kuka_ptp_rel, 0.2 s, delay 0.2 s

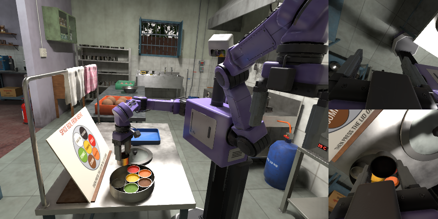R joints 91 31 96 95 -47 -121 155, 506 -89 118, 0 -1 -100, -76 -64 1, 61. L joints 155 -14 -77 77 82 -139 -13, 340 479 453, 0 0 -100, 0 -100 0, 94. Torso joints 640. Base. Camera 684 663 573, -43 -86 -28, -90 44 6

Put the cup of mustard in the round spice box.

R: PTP_REL {A1 -0.16, A2 -2.30, A3 -0.60, A4 -2.55, A5 -0.93, A6 1.02, A7 -0.85}
R: GRIP(58.3)
